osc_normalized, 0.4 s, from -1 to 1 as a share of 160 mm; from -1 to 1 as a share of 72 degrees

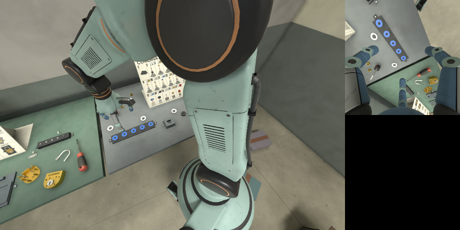R 399 115 229, -1 -1 -100, -15 99 0, 110, tips 0 -65 147, 53 31 147, -53 31 147. Base. Camera 23 158 672, 41 -41 -82, -71 -71 0

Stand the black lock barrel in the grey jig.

[0.442, -0.043, -0.137, 0.001, 0.002, 0.113, -0.12, 0.000, 0.062, -0.001, -0.076, -0.045, -0.001, 0.076, -0.045, -0.001, 0.000, 0.000, 0.000]
